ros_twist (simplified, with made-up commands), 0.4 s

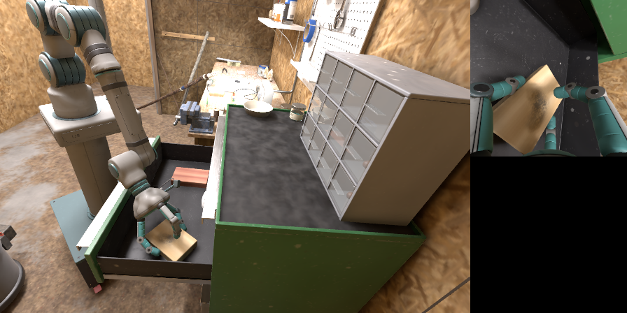R 678 46 48, 76 13 -63, 46 -80 38, 80, tips 0 -61 178, 19 11 169, -54 38 179. Camera 1098 -174 693, -55 62 -56, 70 71 10

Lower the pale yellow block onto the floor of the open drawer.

twist: {linear: {x: -0.001, y: 0.001, z: -0.002}, angular: {x: 0.00, y: 0.00, z: 0.00}}
gripper: {position: 0.102}
thumb: {thumb_x: -0.001, thumb_y: -0.068, thumb_z: 0.006}
index: {index_x: 0.051, index_y: 0.029, index_z: 0.012}
middle: {middle_x: -0.070, middle_y: 0.053, middle_z: 0.010}
